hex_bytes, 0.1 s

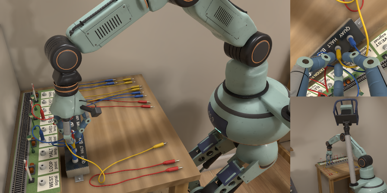R -207 521 584, -5 100 -3, -83 -6 -55, 16, tips 0 -16 147, 14 8 147, -14 8 147. Base. Camera 612, 0 55 83, 100 0 0

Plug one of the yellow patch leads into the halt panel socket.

800800800800800800E21800800800800800800800800800800800800
